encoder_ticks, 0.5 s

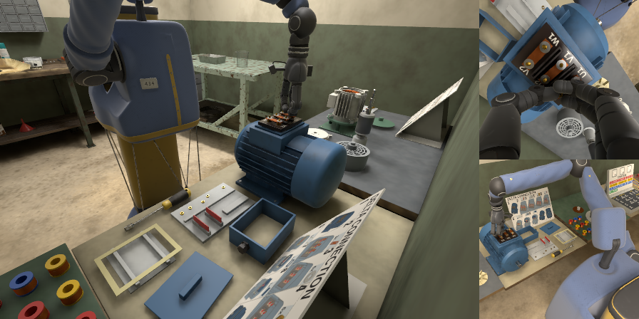R joints 127 -1 -109 92 -69 36 42, 685 211 267, 0 0 -100, -78 63 0, 0, tips 0 -11 159, 15 0 156, -15 13 161. Torso joints 506. Camera 1155 -418 534, -65 57 -51, 65 76 2
3495,2042,806,3097,1263,2459,2530,0,0,-11,159,15,0,156,-15,13,161,506

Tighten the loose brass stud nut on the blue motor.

3484,2040,819,3093,1250,2453,2813,0,0,11,142,15,-9,149,-15,-11,146,506
